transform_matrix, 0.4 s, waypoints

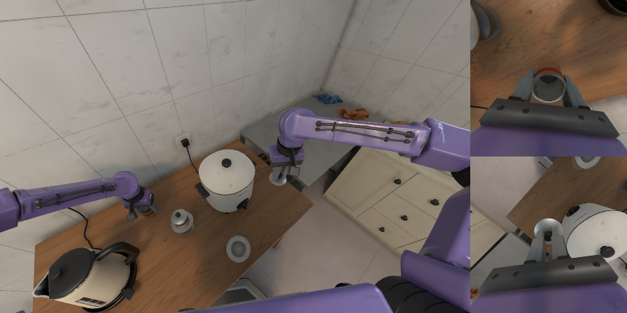R 440 -200 1063, 0 0 -100, 0 100 0, 16. L 478 325 840, 0 0 -100, 0 100 0, 54. Base. Camera 129 -10 1520, 67 -8 -74, -12 -99 0
right matrix: -1.000 -0.002 -0.002 0.440 -0.002 1.000 -0.002 -0.200 0.002 -0.002 -1.000 1.063; gripper: 0.016
left matrix: -1.000 0.001 0.005 0.478 0.001 1.000 0.001 0.325 -0.005 0.001 -1.000 0.840; gripper: 0.054
base: 0.000 0.000 0.000

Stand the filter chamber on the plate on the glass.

right matrix: -1.000 -0.002 -0.001 0.440 -0.002 1.000 -0.001 -0.200 0.001 -0.001 -1.000 1.063; gripper: 0.009
left matrix: -1.000 0.001 0.001 0.452 0.001 1.000 0.003 0.259 -0.001 0.003 -1.000 0.968; gripper: 0.048
base: 0.000 0.000 0.001
